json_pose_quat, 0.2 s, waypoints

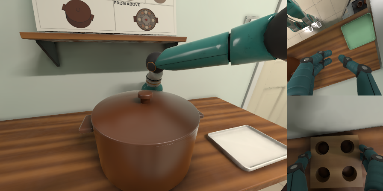R 673 -170 21, 40 -3 -91, -9 -100 0, 119, tips 0 -69 146, 12 67 147, -12 68 147. L 389 323 208, 0 -1 -100, 47 88 -1, 16, tips 0 17 146, 12 -16 147, -12 -16 146. Base. Head -14 22. Camera 198 -22 276, 90 -23 -37, -24 -97 0
{"right": {"position": [0.673, -0.170, 0.021], "rotation": [0.008, 0.977, -0.044, 0.207], "gripper": 0.119, "thumb": [0.000, -0.069, 0.146], "index": [0.012, 0.067, 0.147], "middle": [-0.012, 0.068, 0.147]}, "left": {"position": [0.389, 0.323, 0.208], "rotation": [0.002, 0.241, 0.971, -0.004], "gripper": 0.016, "thumb": [0.000, 0.017, 0.146], "index": [0.012, -0.016, 0.147], "middle": [-0.012, -0.016, 0.146]}, "base": [0.000, 0.000, 0.000], "head": [-0.246, 0.383]}

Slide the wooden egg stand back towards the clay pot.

{"right": {"position": [0.674, -0.165, 0.022], "rotation": [0.009, 0.977, -0.048, 0.208], "gripper": 0.104, "thumb": [0.000, -0.054, 0.149], "index": [0.012, 0.056, 0.149], "middle": [-0.012, 0.056, 0.150]}, "left": {"position": [0.389, 0.321, 0.208], "rotation": [0.004, 0.244, 0.970, -0.001], "index": [0.012, -0.015, 0.146], "middle": [-0.012, -0.015, 0.146]}, "head": [-0.244, 0.383]}
